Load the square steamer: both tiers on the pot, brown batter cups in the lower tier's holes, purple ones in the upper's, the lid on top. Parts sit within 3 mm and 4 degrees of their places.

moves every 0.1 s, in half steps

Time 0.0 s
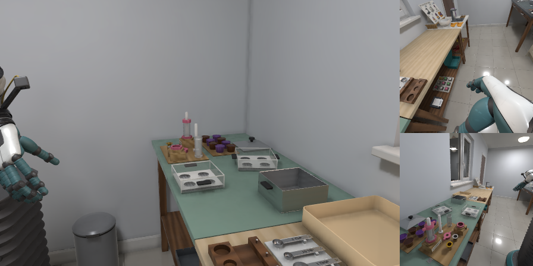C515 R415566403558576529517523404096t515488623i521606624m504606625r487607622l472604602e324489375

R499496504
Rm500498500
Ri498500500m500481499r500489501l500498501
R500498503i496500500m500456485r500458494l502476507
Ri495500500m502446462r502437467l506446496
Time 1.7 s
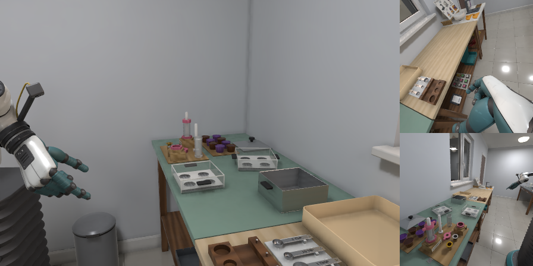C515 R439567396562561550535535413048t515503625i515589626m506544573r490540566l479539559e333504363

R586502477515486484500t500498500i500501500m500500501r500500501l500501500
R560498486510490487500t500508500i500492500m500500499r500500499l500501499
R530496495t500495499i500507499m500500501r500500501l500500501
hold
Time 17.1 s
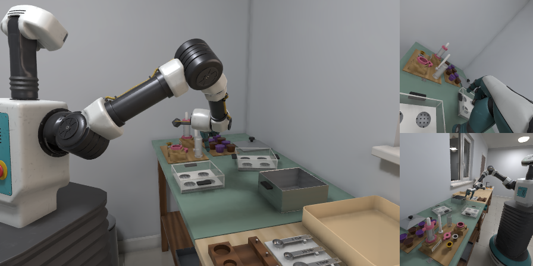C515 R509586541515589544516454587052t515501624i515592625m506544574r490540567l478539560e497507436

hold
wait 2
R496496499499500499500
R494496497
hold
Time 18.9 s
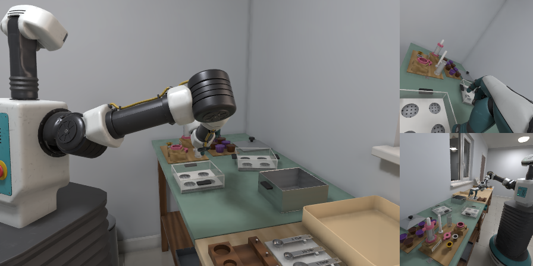C515 R505586528507591542533459585052t515501624i515592625m506544574r490540567l478539560e504524413

R494496469497506509500
R494496472497506509500
R494496472497506509500
R494498472499506510500
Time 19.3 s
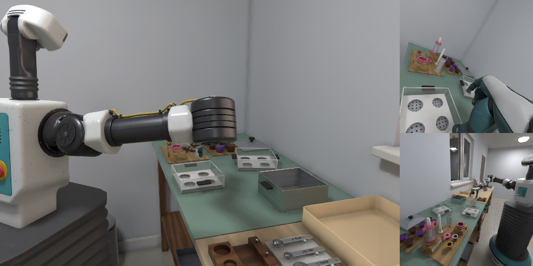C515 R505586522502592540539462584052t515501624i515592625m506544574r490540567l478539560e505536404

R495500473497504511500
R495502479497504511500
R495506485497504511500
R493510490499502513500e484620496
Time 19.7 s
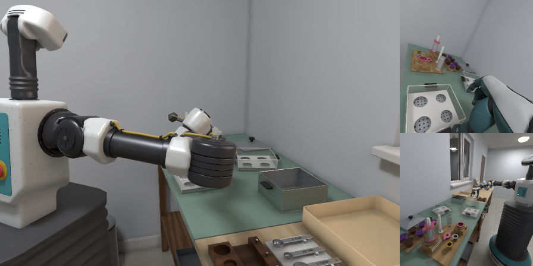C515 R504588517495592539545467583052t515501624i515592625m506544574r490540567l478539560e504556398

R490518499500500514500e480622506
R493526504505500515500e485578505
R499534507509502517500e493522493
R504532507509504517500e494502486
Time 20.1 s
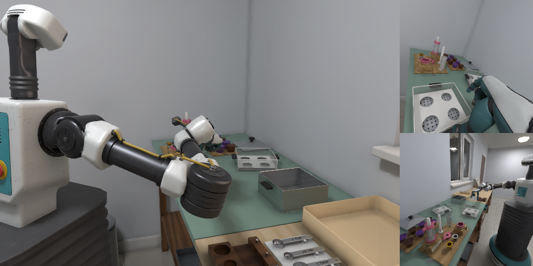C515 R503594518485589543549469582052t515501624i515592625m506544574r490540567l478539560e501572398

R503528508506504514500e480564506
R498520514503502511500
R491514521499500510500
R489516529496498510500
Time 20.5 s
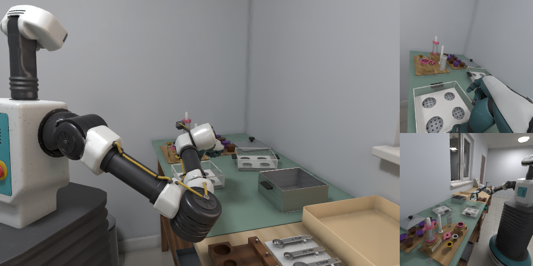C515 R503598521478587544552473581052t515501624i515592625m506544574r490540567l478539560e495589402

R487518540492498512500
R484520548488496513500
R481522554485494513500
R483526556483494512500
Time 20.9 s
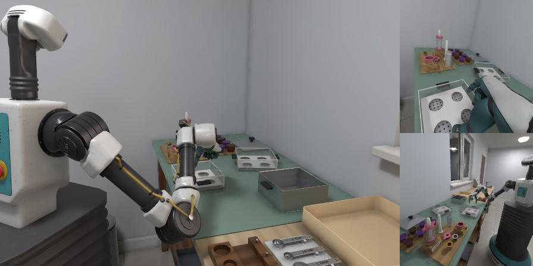C515 R500603531469588535551484584052t515501624i515592625m506544574r490540567l478539560e483610426

R483532556482494510500
R483538556480494509500
R484540548482494508500
R488526530487496505500
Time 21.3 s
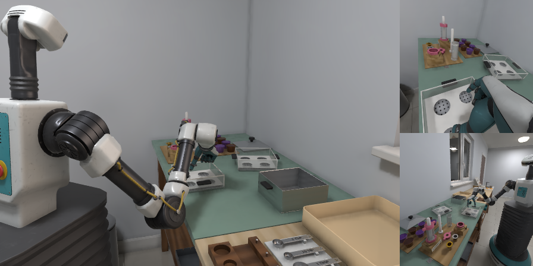C515 R496611541461589523548499588052t515501624i515592625m506544574r490540567l478539560e472615449

R493510510
hold
hold
hold
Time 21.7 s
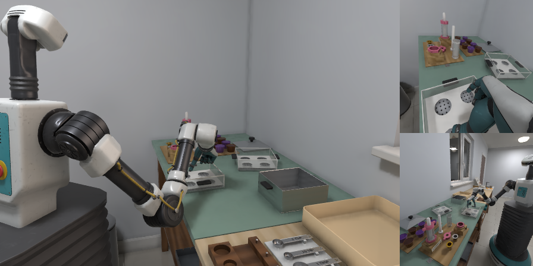C515 R496612541461590521548500588052t515501624i515592625m506544574r490540567l478539560e470615452

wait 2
R499496501
hold
R499496501
hold
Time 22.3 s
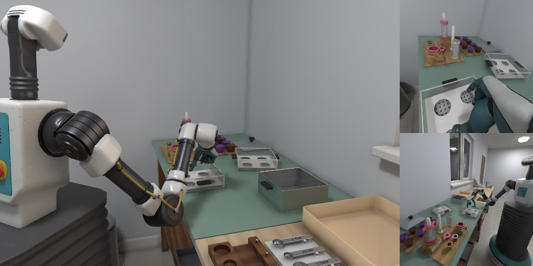C515 R497612541461590521548500588052t515501624i515592625m506544574r490540567l478539560e470615452

hold
hold
R499520499
R499544499
R497560497
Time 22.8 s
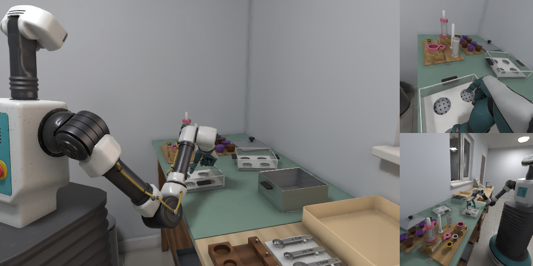C515 R497617541461590521548500588052t515501624i515592625m506544574r490540567l478539560e469616451

R499556499499502499500
R499544499
R499532499
R499518499
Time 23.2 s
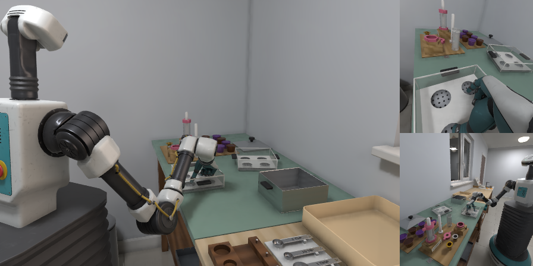C515 R497627541462590521549500587052t515501624i515592625m506544574r490540567l478539560e466619448

R499510499
R497504500
hold
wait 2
Rt498501500
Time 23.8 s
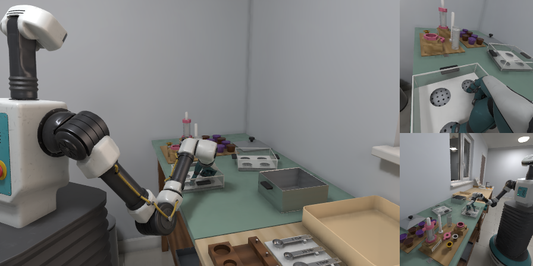C515 R497628541462590521549500587052t516501624i515592625m506544574r490540567l478539560e465619448

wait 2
Rt497501500i499500500
hold
R497500497t498507500i499494500
R497498497t499506500i500494500
R497496497t499506500i500494500
Rt499506500i500494500
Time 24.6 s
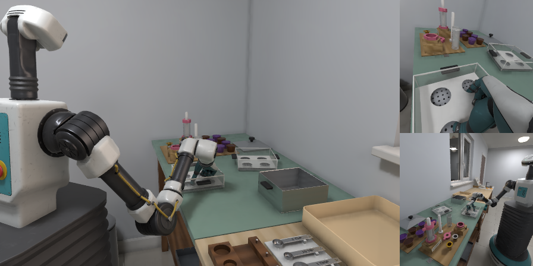C515 R497628541462590521549500587045t516505624i515588625m506544574r490540567l478539560e466619448

Rt499506500i500494500
Rt500505500i500494500
Rt500505500i500494500
Rt500505500i500500501
Ri500501500
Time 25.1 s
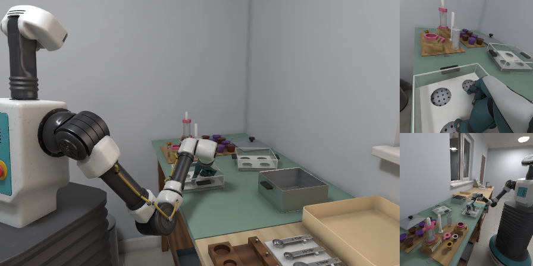C515 R497628541462590521549500587036t516512624i515582626m506544574r490540567l478539560e466619448

Rt499502500i500496500r500500499
Rt500507500i501488499m500500498r500500497l501500498
Rt500513499i501482498m500500497
Rt500514499m500500497r500500497l501500497
Rt500517498i501483498m500500497r500500497
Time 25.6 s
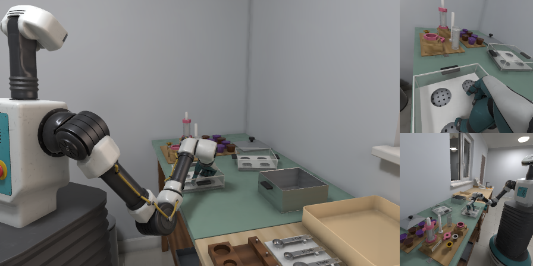C515 R497628541462590521549500587032t516513624i515578625m506544572r490540564l479539558e466619448

Rm500500497r500500497l501500497
Rm500500497r500500497
Rm500500497r500500497l500500498
Rm500500497r500500497l500500498
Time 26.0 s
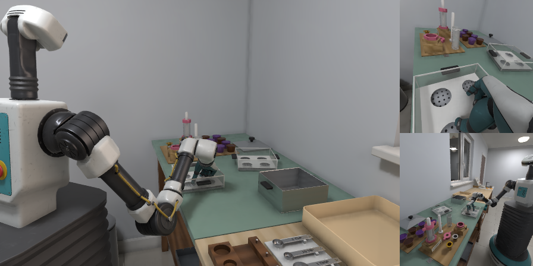C515 R497628541462590521549500587032t515514625i515578626m506544568r491540560l479539555e466619448

hold
R497496500m500500497r499501498l500501498
R499474499500502500500
R501446499500506500500
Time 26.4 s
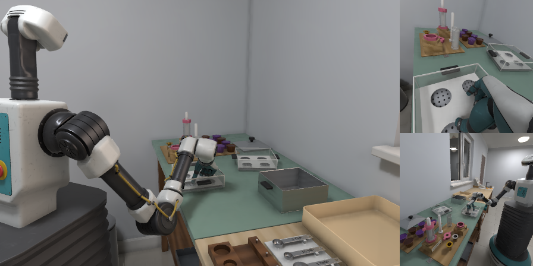C515 R497625541462590521550501587032t515514625i515578626m506544564r490540557l479540552e466619448

R511414494501516499500m500501498r500501499l500501499
R521400487500526500500
R538406478500534500500
R554422472500538500500t502517497r500502499l500501499
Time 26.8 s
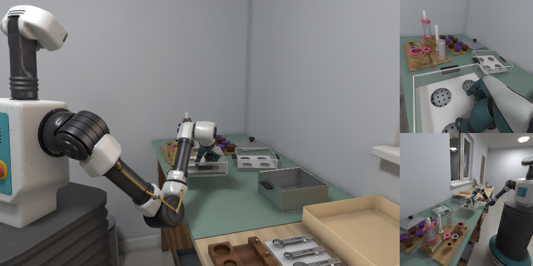C515 R503608538467590528565500576032t514514624i514578626m506545562r490541556l478541551e471615451

R566444466500538500500
R571456466501538499500
R571470463500538500500
R568480466500538500500
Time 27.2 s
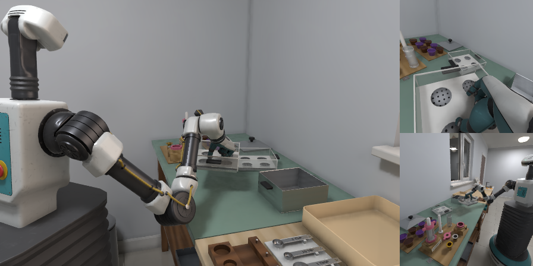C515 R518601532475590536583500556032t515514624i514578626m506545562r490543556l478542551e479610446

R568486466500540500500
R567490467500538500500
R566492466501538499500
R566492466500540497500
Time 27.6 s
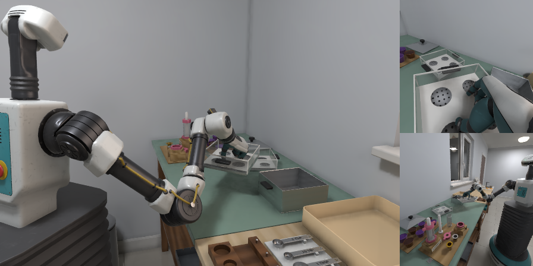C515 R533600525486590542595500532032t515514624i514578626m506545562r490543556l478542551e484607442

R566492466499540499500
R566492469500538500500
R566494469500538500500
R567492467499540499500
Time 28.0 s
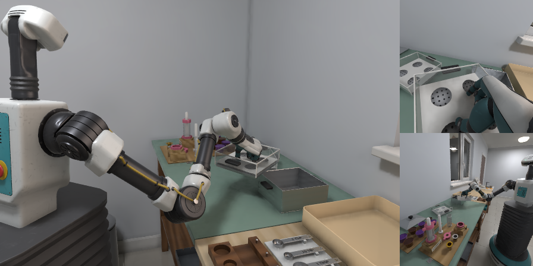C515 R547600519497590544600501505032t515514624i514578626m506545562r490543556l478542551e487605442

R568492466499540499500
R568492466500538500500
R574492466501538499500
R577492463500540497500
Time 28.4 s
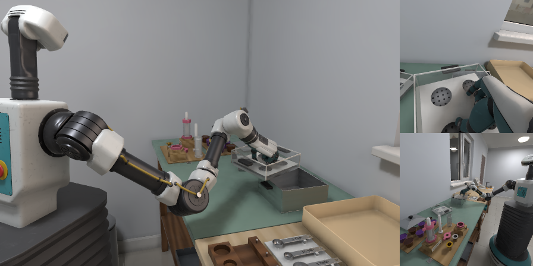C515 R563599513509590543598501478032t515514624i514578626m506545562r490543556l478542551e489601445

R580492463499538499500
R581492461499536499500
R576496464500532500500
R563502469501526499500
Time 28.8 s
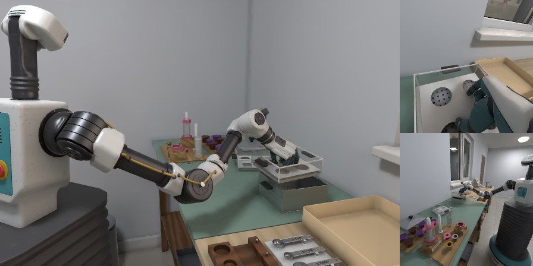C515 R579599505519590539590501456032t515514624i514578626m506545562r490543556l478542551e492594450

R539510479500516497500
R520518488499510499500
R504514496
hold
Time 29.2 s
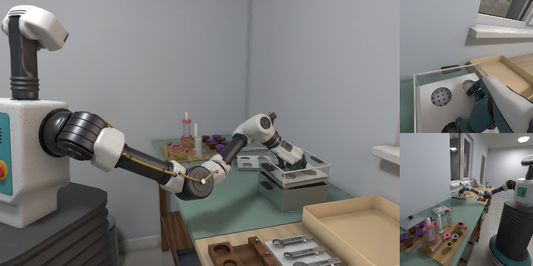C515 R584603503521590538587500450032t515514624i514578626m506545562r490543556l478542551e492593452

hold
R497494497501500499500
R497494497
hold
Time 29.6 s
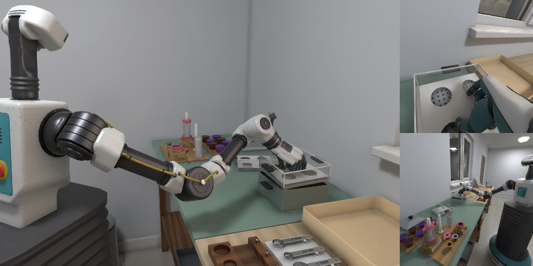C515 R584603503522590538587500450032t515514624i514578626m506545562r490543556l478542551e492593452

R497494500497500500500
R496498502492500503500t503516498i502484497
R494502503490500504500
R494508503493500504500
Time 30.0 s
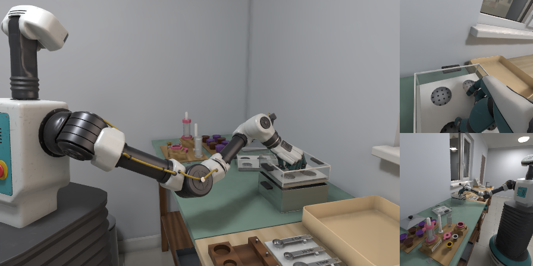C515 R584604504520592534587500450032t516514624i515578625m506545562r490543556l478542551e492592454

R497508500
R497508497
R497508497t500516498
R497506497
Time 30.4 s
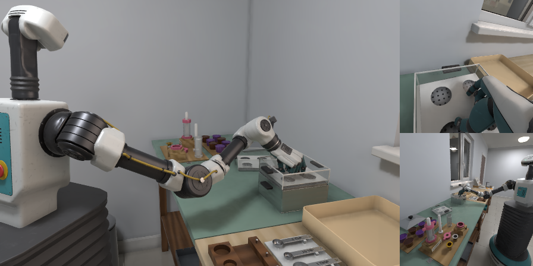C515 R584607503519592533587500450032t516514624i515578625m506545562r490543556l478542551e491593455

R496502499
R496502499
hold
hold
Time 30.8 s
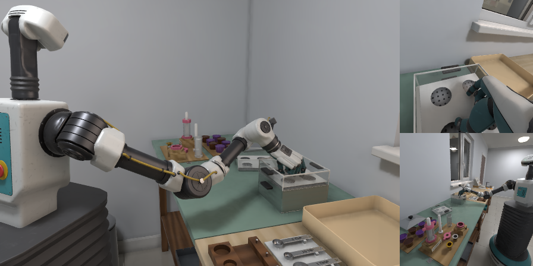C515 R584608503519592533587500450032t516514624i515578625m506545562r490543556l478542551e491593454

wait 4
R497494497
hold
hold
hold
Rt500509499i501491499
R497490497t500501500i500499500
Rt500498500i500502500
Rt500496500i500504500
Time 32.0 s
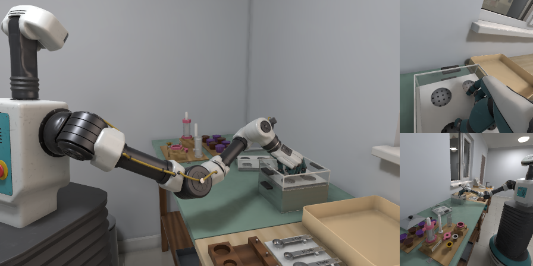C515 R584608503519592533587500450036t515511624i514580625m506545562r490543556l478542551e491593454

Rt500492500i500509500m500499502r500499502l500499501
Rt500489500i500512500m500499506r500498504l500498504
Rt500494500i501507500m500500507r500499503l501497504
Rm500500506r500499506l501499505
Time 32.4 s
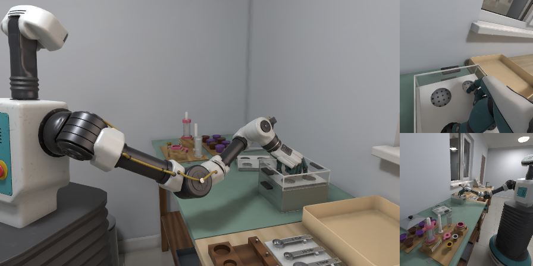C515 R584608503519592533587500450050t515502624i515591626m506544569r490541559l478539554e491593454

Rt500501500m500500506
Rl500500503
Rr500500502
R496486499500498500500t500503500i500498500m500500501r500500502l501500502
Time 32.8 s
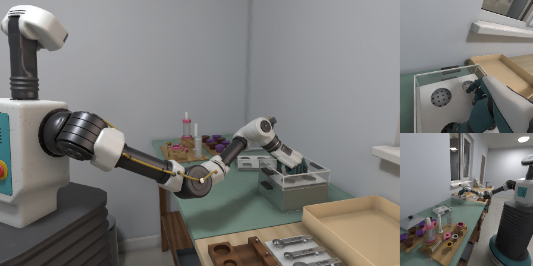C515 R584608503519592533587500450049t515503624i515590626m506544574r490541564l478539558e491593454

R496466499498492496500t500508500i500493500m500500499r500500501l501500500
R497454500496484493500t500503500i500498500m500500501r500500501l500500501
R494460503493474490500t500499500l500500501
R493470504491468489500
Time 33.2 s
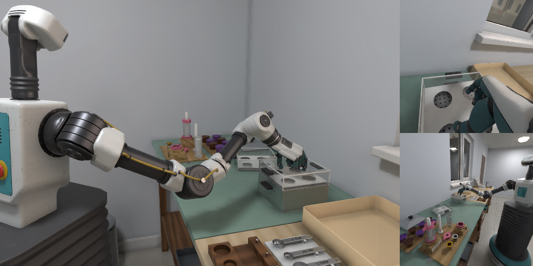C515 R583601504519593532592494462044t515506624i515587626m506544574r490541565l479539559e493592453

R490476504490466488500r500500501
R492478506491464486500
R490480507491464486500
R490480507491464486500
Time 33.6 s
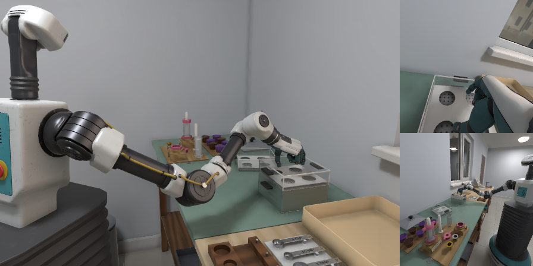C515 R582597505520593531598483486045t515505624i515588626m506544575r490541566l479539560e494594446

R489482509491464489500
R489484509491464489500
R488486510490466488500
R488486510491466486500
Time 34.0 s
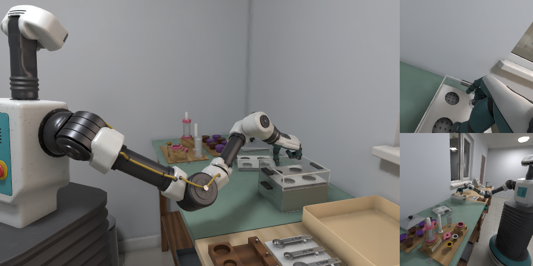C515 R580595507521593529596475512045t515505624i515588626m506544575r490541566l479539560e495594440

R488486510491464486500
R487488507491464486500
R487488507490464488500
R488490510491464489500
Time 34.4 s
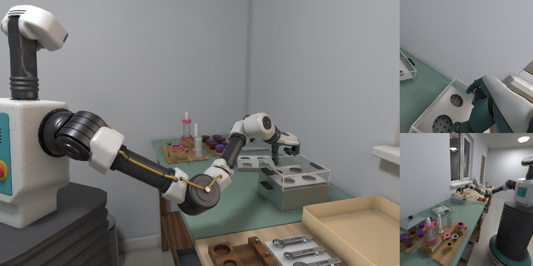C515 R579593509522593528587468537045t515505624i515588626m506544575r490541566l479539560e496593435

R486488512491466489500
R486490512491466486500
R488488510491466486500
R488490510491464489500
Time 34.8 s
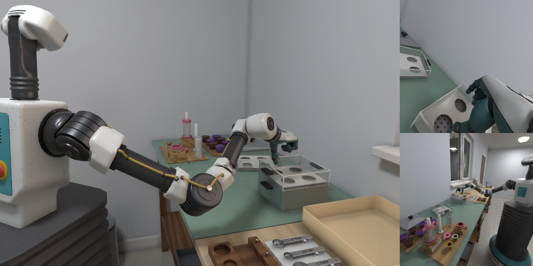C515 R576592512523593527572464559045t515505624i515588626m506544575r490541566l479539560e498592431

R488490510491464489500
R488490510490464488500
R485490510491466486500
R485488510491466486500
